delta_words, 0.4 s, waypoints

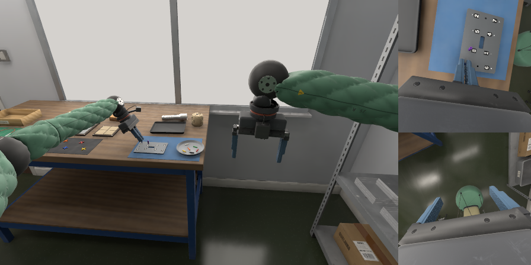R 159 321 464, 0 100 0, 98 0 -19, 110. L -303 520 901, 50 86 -8, -13 -1 -99, 4. Camera 551, 0 47 88, 100 0 0

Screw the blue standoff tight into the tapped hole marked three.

R away 1 tipaway 0 L right 1 down 2 away 1 tipaway 1 cw 25 close 4
